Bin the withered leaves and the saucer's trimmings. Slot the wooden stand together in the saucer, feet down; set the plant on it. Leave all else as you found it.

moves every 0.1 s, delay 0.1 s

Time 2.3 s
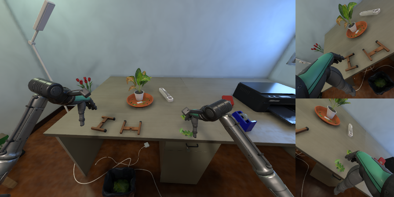C531 R557602345500600500500500600096t515488623i521606624m504606625r487607622l472604602e593594254 L426581344500600499499499400096t515512623i521394624m504394625r487393622l472396602e401586260 E500522

hold
B501499500
B505497498
B510494496
B514492494
B519489493
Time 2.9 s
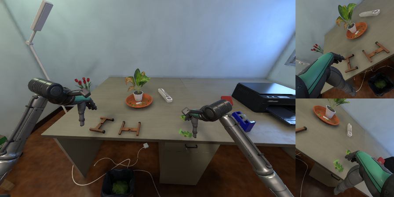C531 R557602345500600500500500600096t515488623i521606624m504606625r487607622l472604602e593594255 L426581344500600499499499400096t515512623i521394624m504394625r487393622l472396602e401586260 E500522

B523486491
B527483490
L501500501 B530481488
B534480487
B537478486
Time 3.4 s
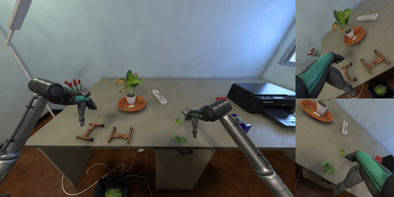C531 R557602345500600500500500600096t515488623i521606624m504606625r487607622l472604602e593594255 L426581344500600499499499400096t515512623i521394624m504394625r487393622l472396602e401586260 E500522

B539477485
B540475484
B541475484
B542474484
B542474483
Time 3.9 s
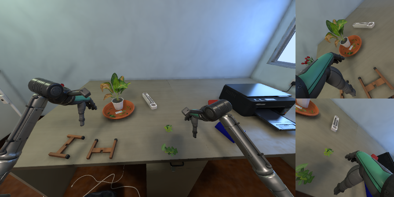C531 R557602345500600500500500600096t515488623i521606624m504606625r487607622l472604602e593594255 L426581344500600499499499400096t515512623i521394624m504394625r487393622l472396602e401586260 E500522

B541475484
B540476484
B538477485
B536478486
R500499499 B534479487
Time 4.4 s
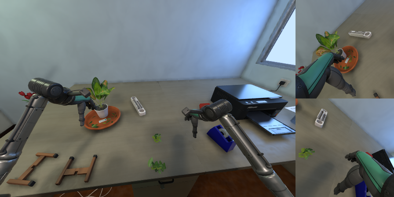C531 R557602345500600500500500600096t515488623i521606624m504606625r487607622l472604602e593593254 L426581344500600499499499400096t515512623i521394624m504394625r487393622l472396602e401585260 E500522

B531481488
B527484489
B522486491
B518489493
B514492495
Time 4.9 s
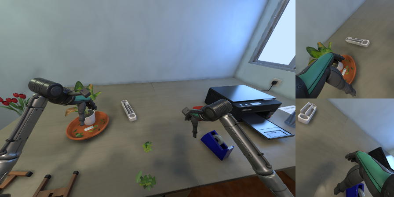C531 R557602344500600500500500600096t515488623i521606624m504606625r487607622l472604602e593593254 L426581344500600499499499400096t515512623i521394624m504394625r487393622l472396602e401585260 E500522

B510495496
B505497498
hold
hold
hold
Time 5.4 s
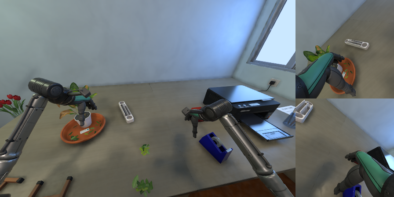C531 R557602345500600500500500600096t515488623i521606624m504606625r487607622l472604602e593594255 L426581344500600499499499400096t515512623i521394624m504394625r487393622l472396602e401586260 E500522

hold
hold
hold
hold
hold
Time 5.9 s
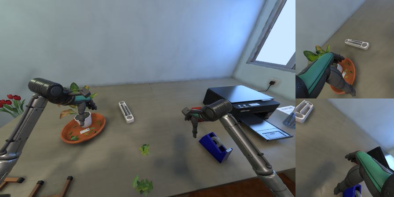C531 R557602345500600500500500600096t515488623i521606624m504606625r487607622l472604602e593594254 L426581344500600499499499400096t515512623i521394624m504394625r487393622l472396602e401586260 E500522

hold
E502500
E518504
E547510
E581518
E609523
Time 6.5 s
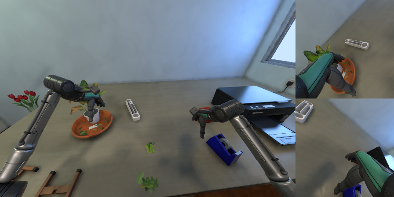C532 R574601335500600500515500599096t515488623i521606624m504606625r487607622l472604602e596593240 L445580354500600499484499401096t515512623i521394624m504394625r487393622l472396602e408585275 E509524

E622526
E617525
E594520
E559513
hold
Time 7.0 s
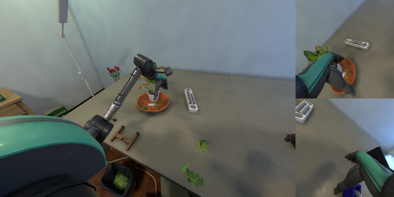C537 R620599281500600500565500576096t515488623i521606624m504606625r487607622l472604602e590591189 L520579365500600499435499424096t515512623i521394624m504394625r487393622l472396602e447583317 E541531

hold
hold
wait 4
Li499500500m500507500r500502500
Li497500500m500533494r500520501l501508504
Li495500500m501555473r501551487l503537506
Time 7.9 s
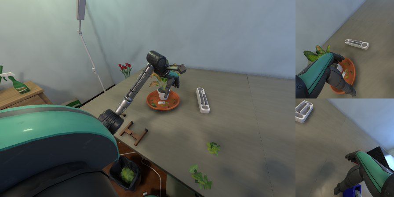C537 R622599276500600500567500574096t515488623i521606624m504606625r487607622l472604602e588591186 L525578364499600499432499427096t515512623i520394624m504399625r487395622l472396602e450583319 E543531

Lm502549457r502561457l507561486
Li497500500m502526462r502540448l506552460
Ll504524457
Lm500502493r501501488l500503472
Lm500500495r500500498l500500492
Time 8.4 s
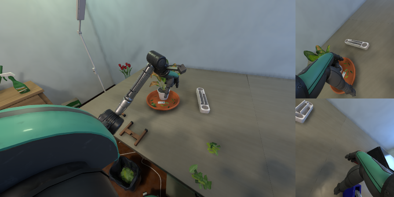C537 R622599276500600500567500574096t515488623i521606624m504606625r487607622l472604602e588591186 L525578364499600499432499427071t515512623i515395624m506457579r490460570l479462567e450583319 E543531

R500498498 L499498501t500498501i500507502r500500497l500499496
R503493491502497499500 L495488506502500499500t500492501i500512501
R507485481503493497500 L489475513504500497500t500488501i500515501m500500499
R511477468505490495500 L483462521507499496500t500487501i500511500
R514472459507488494500 L479454529509499495500i500511500
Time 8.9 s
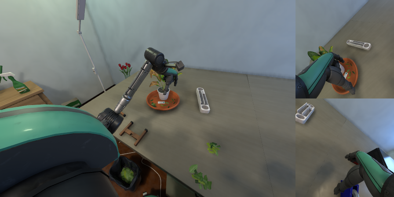C537 R625595271502600503562496578096t515488623i521606624m504606625r487607622l472604602e589589177 L523572368502600503432504427055t515504624i515410625m506456575r490460567l478461560e449579321 E543531

R516471453508487494500 L477455538509497495500i500512500
R516472451509486494500 L476462545509496496500t500497498i500511500
R515476449510487493500e477504464 L477472552508494497500t500492499i500512500
R515480447511489493500 L479481557507492497500t500489500i500505500
R514486445512490493500 L481491560506491497500t500488500i500505500
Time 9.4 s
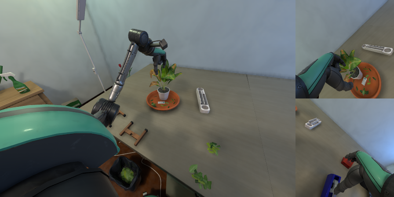C537 R634581246512597522541475587096t515488623i521606624m504606625r487607622l472604602e580589157 L511552392509598518438520424034t515491624i515427626m506457574r490460567l478461560e448569327 E543531

R514490443513491493500 L482498562505490498500t500489500
R513495443513493492500 L483504563504490497500t500494500i500501500
R511499447512495492500 L486508562503490495500i500506499m500500499r500499499l501500499
R509501458509496494500 L494513558502491495500i500501500m501500500l501500500
R506502472506497496500 L504516549502493496500i500501500m500500501
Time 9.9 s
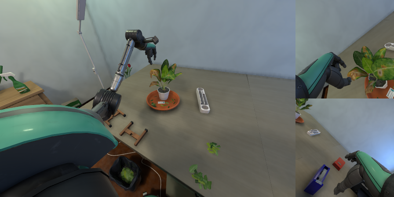C537 R640576218522586545525450583096t515488623i521606624m504606625r487607622l472604602e565597153 L503553425511596525454527416020t515480625i515432625m506457574r490460566l479461559e455559332 E543531

R503502486 L515516531502496498500t500494499i500504499m500500499r500500499l500500499
R502501495501500500500 L521514514502498499500t500497500i500499500m499500500r500501500l500501500
L515508504t500497500i500501500
Li499497500m500500501
Lr500499500
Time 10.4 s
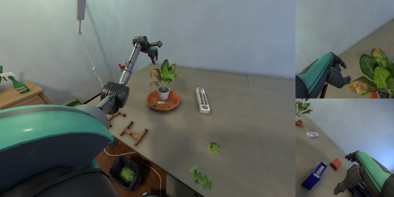C537 R642576213524584549522446581096t515488623i521606624m504606625r487607622l472604602e563597153 L509559436513595527459530414016t516476624i516432625m506457574r490460566l479461560e462556333 E543531

hold
L501500500
hold
hold
R499500500
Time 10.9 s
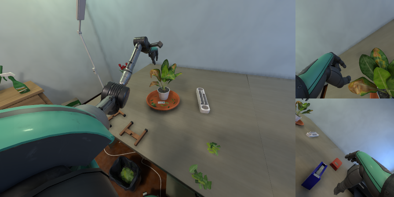C537 R642576213523584549522446581096t515488623i521606624m504606625r487607622l472604602e563597154 L509559436513595527459530414017t516476624i515431625m506457574r490460566l479461560e462556333 E543531

hold
hold
hold
L500508495
L500516490499500501500
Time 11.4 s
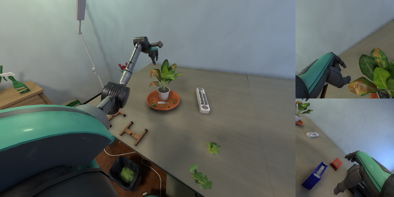C537 R642576213523584549522446581096t515488623i521606624m504606625r487607622l472604602e563597154 L509560435513595528459531414017t516476624i515431625m506457574r490460566l479461560e461557332 E543531

L500521489
L500521490
L500521493
L500519496
L500517499
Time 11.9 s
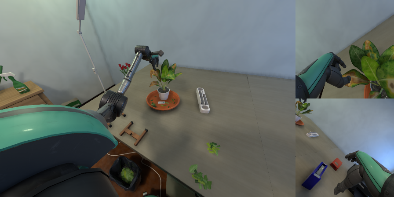C537 R642576213523584549522446581096t515488623i521606624m504606625r487607622l472604602e563597154 L509571431512596527459529414017t516476624i515431625m506457574r490460566l479461560e457566329 E543531

L501515500
L500510500
hold
hold
hold
hold
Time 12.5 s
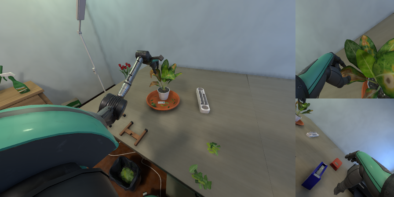C537 R642576213523584549522446581096t515488623i521606624m504606625r487607622l472604602e563597154 L509575431512596527459529414017t516475624i515431625m506457574r490460566l479461560e457568328 E543531

Lt499497500i500502500
Lt499495500i500504500
hold
Lt500496500i500504500
Lt500496500i500504500
Lt500496500i500504500
Lt500496500i500499500
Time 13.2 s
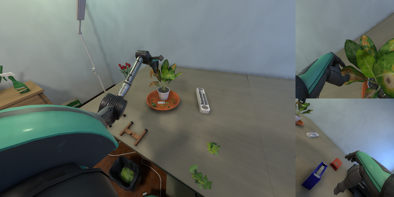C537 R642576213523584549522446581096t515488623i521606624m504606625r487607622l472604602e563597154 L509575431512596527459529414007t515469624i515436625m506457574r490460566l479461560e457568328 E543531

Lt500496500i500499500
Lt500496500
Lt500496500
Lt500496500
Lt500496500
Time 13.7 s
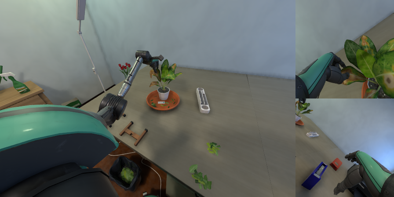C537 R642576213523584549522446581096t515488623i521606624m504606625r487607622l472604602e563597154 L509575431512596527459529414001t515463624i515435625m506457574r490460566l479461560e457568328 E543531

Lt500496500
Lt500499500i500501500
Lt501495498i501506499m500500499r500500499l500499499
Lt500498500i500502500m500499500r500501500l500499500
Lt500499500
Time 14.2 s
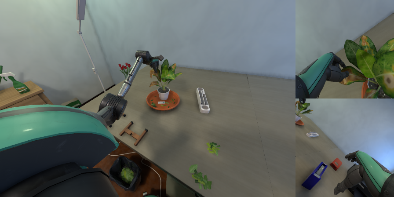C537 R642576213523584549522446581096t515488623i521606624m504606625r487607622l472604602e563597154 L509575431512596527459529414000t516458624i516437625m506457574r490460566l479461559e457568328 E543531

Lt500495499i500504499m500500499r500500499l500500499
Lt500490496i501509497m500500497r500500497l500500497
Lt501489496i502510497l501500497
Li502510497m500500497r500500497l501499497
Lm500500497r500500497
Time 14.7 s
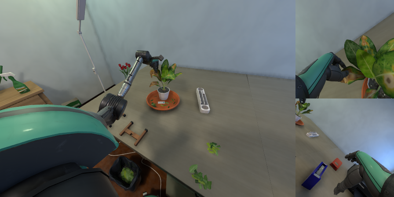C537 R642576213523584549522446581096t515488623i521606624m504606625r487607622l472604602e563597154 L509575431512596527459529414000t515456624i516438625m506456572r490460563l479460557e457568328 E543531

Lm500500497r500500497l500500498
Lm500500497r500500497l500500498
hold
L499498500m500500497r500499497l500499498
L492492503
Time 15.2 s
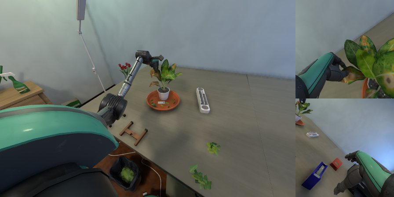C537 R642576213523584549522446581096t515488623i521606624m504606625r487607622l472604602e563597154 L509575431512596527459529414000t515456624i516438625m507456567r490460558l479459553e457568329 E543531

L484484507m500500497l500499498
L479478509m500500497r500499499
L477477509
L472476504
L467479496500499500500m500499500r499498499
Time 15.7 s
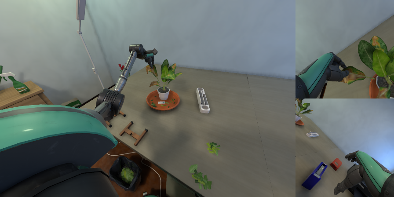C537 R642576213523584549522446581096t515488623i521606624m504606625r487607622l472604602e563597154 L498565435512596527459529414000t515456624i516438625m507456563r490459557l478458551e453562331 E543531

L462487479499499500500
L459496464499499499500
L458501454498498499500
L459503451498498498500
L460503451498499498500e468527470
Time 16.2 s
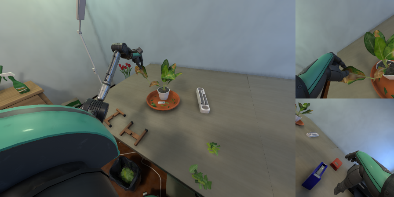C537 R642576213523584549522446581096t515488623i521606624m504606625r487607622l472604602e563597154 L477562417513596526462529412000t515456624i516438625m507455563r490457556l478458551e433572321 E543531

L459504451497499499500e478528470
L459506451496497500500
L459509452496496500500
L459513453495495501500
L460517454493494502500
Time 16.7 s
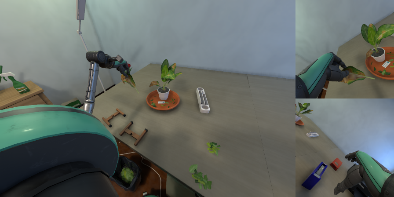C537 R642576213523584549522446581096t515488623i521606624m504606625r487607622l472604602e563597154 L455565391513596523468526409000t515456624i516438625m507455563r490457556l478458551e424587304 E543531

L461522455492492503500
L462526457491491503500
L463530458490489504500
L464533460489488506500
L466537462488487506500
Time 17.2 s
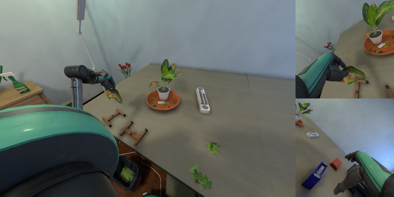C537 R642576213523584549522446581096t515488623i521606624m504606625r487607622l472604602e563597153 L435579368504599510483511402000t515456624i516438625m507455563r490457556l478458551e422597286 E543531

L467539463487486506500
L467540463487485507500
L467540463488485507500
L467541464488486506500
L468542465488487506500e500500459
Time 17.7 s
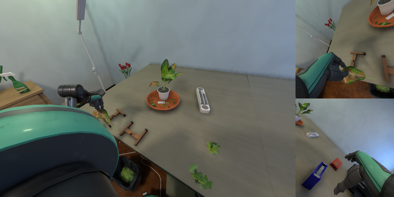C537 R642576213523584549522446581096t515488623i521606624m504606625r487607622l472604602e563597154 L418599348493599489509489401000t515456624i516438625m507455563r490457556l478458551e422601265 E543531

L472545467489488506500e488490452
L477549469492490505500t502490496i501509497e477478446
L482553472494492503500e484479450
L487556476497494502500e503490461
L495559482499497500500e512496468
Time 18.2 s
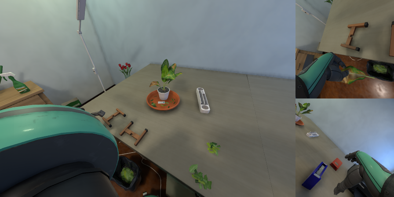C537 R642576213524584549522446581096t515488623i521606624m504606625r487607622l472604602e563597154 L406626332489596473527477406000t516456624i516438625m507455563r490457556l478458551e418594240 E543531

L502561487502500499500e500487473
L508561492504503498500e484477479
L512562494506505497500e478475488
L516561497507506496500e477479499
L518560499508507495500e479485509
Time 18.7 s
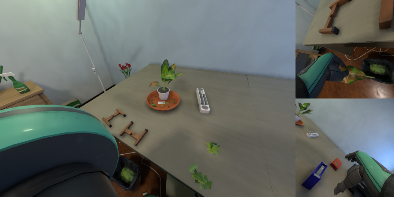C537 R642577213524584549522446581096t515488623i521606624m504606625r487607622l472604602e563597154 L410659328491598480521483404000t516456624i516438625m507455563r490457556l478458551e411585232 E543531

L518559500509507495500e483492516
L517555501508507495500e495504516
L514543501506506496500e506512511
L510529502505504497500e509513506
L505515501e506507503
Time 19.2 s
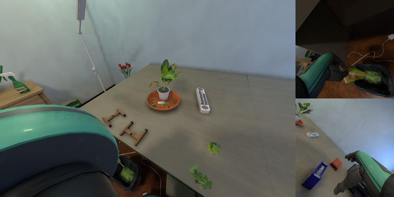C537 R642576213523584549522446581096t515488623i521606624m504606625r487607622l472604602e563597154 L418684328497600493510493401000t516456624i516438625m507455563r490457556l478458551e409587238 E543531

Le502503501
hold
hold
hold
hold
R500502500 L500502500
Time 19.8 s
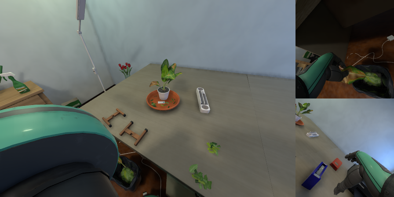C537 R642576213523584549522446581096t515488623i521606624m504606625r487607622l472604602e563597153 L418685328497600493510494401000t516456624i516438625m507455563r490457556l478458551e410587239 E543531

R501509501499500501500e501507500 L499508499e504508499
R501517501e501515500 L499515499e506516498
R501524501e500522500 L499522499500500501500e507522499
R501528501e498524501 L500526500500500501500e508524501
R500525500e499524501 L500525500e506523501
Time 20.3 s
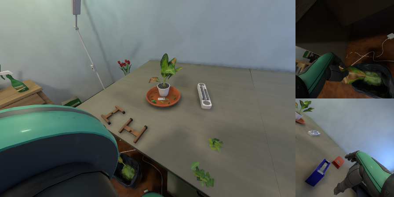C539 R639578211522585548522447582096t515488623i521606624m504606625r487607622l472604602e560596151 L414686324496600493510493401000t516456624i516438625m507455563r490457556l478458551e410587235 E543531

R500522500e501524501 L500522500e505521501
R500521500e502524501 L500521500e504520501
R500522500e502524502 L500521500e504520501
R500521500e502524502 L500521501e504520501
R499519500e502524502 L501521501e504520501
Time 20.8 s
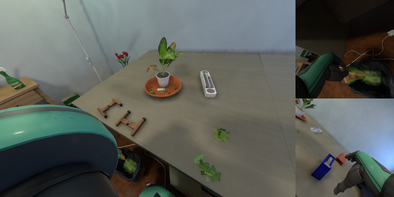C541 R635575206522584549522447582096t515488623i521606624m504606625r487607622l472604602e557594147 L409683318496600493511493401000t516456624i516438625m507455563r490457556l478458551e408583230 E543531

R499516500e504524502 L501518501e504519501
R499511499e507522502 L501512502e502516499
L501505501501500499500e501508498
R500499500501500499500 L501500501
hold
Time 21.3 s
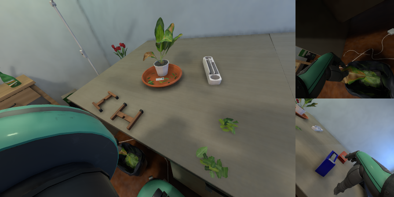C543 R631568203523584549520446582096t515488623i521606624m504606625r487607622l472604602e556592144 L405677314497600494512494401000t516456624i516438625m507455563r490457556l478458551e405578224 E543531

hold
R500502500
hold
L500501500
hold
hold
